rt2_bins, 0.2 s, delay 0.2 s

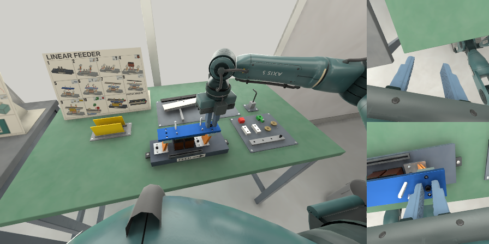R 430 -178 132, -1 0 -100, 7 -100 0, 15. L 329 414 233, 1 0 -100, -43 -90 -1, 45. Base. Head -11 45. Camera 109 -16 486, 69 -14 -71, -19 -98 0

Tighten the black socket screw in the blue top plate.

0 128 128 128 129 128 211 221 128 128 128 128 128 128 150 128 128 128 128 128
